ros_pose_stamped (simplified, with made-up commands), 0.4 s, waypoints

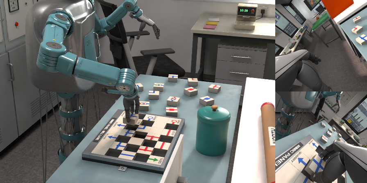R 380 -415 79, 0 0 -100, 17 98 0, 44, tips 15 16 124, 21 75 125, 4 75 125. L 361 421 182, 0 0 -100, -97 -26 0, 96, tips 15 12 123, 21 -106 124, 4 -106 125. Base. Camera 579 -1830 789, -11 91 -39, 99 12 1
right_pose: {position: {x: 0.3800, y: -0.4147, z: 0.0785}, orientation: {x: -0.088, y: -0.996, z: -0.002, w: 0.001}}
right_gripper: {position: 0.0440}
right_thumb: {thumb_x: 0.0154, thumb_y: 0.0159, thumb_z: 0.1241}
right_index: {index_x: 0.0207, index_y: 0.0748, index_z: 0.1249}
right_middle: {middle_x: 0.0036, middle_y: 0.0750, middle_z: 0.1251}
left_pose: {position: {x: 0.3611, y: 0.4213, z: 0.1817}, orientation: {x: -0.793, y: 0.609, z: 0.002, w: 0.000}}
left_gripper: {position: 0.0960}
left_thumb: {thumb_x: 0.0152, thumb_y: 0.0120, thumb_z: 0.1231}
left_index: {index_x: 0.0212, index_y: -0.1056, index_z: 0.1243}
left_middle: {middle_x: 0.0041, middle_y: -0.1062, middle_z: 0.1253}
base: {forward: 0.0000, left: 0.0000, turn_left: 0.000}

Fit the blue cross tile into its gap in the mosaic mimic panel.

right_pose: {position: {x: 0.3809, y: -0.4148, z: 0.0744}, orientation: {x: -0.083, y: -0.997, z: 0.000, w: -0.004}}
right_gripper: {position: 0.0295}
right_thumb: {thumb_x: 0.0182, thumb_y: 0.0498, thumb_z: 0.1142}
right_index: {index_x: 0.0202, index_y: 0.0520, index_z: 0.1190}
right_middle: {middle_x: 0.0041, middle_y: 0.0614, middle_z: 0.1212}
left_pose: {position: {x: 0.3611, y: 0.4212, z: 0.1817}, orientation: {x: -0.793, y: 0.609, z: 0.002, w: 0.000}}
base: {forward: 0.0000, left: 0.0001, turn_left: 0.000}
